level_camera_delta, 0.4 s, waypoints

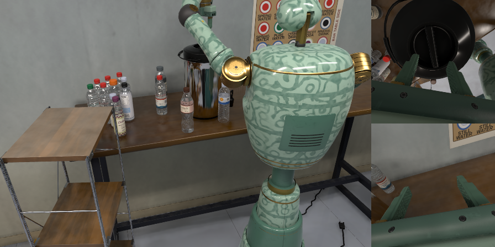R 373 529 1639, -14 34 93, 99 -1 15, 83. L 86 329 1613, 0 100 -1, 79 0 -61, 52. Base. Camera 1839, -1 47 88, 100 3 0

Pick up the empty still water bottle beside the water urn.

R500500500501500500500 L501501500500500500500 B489472554
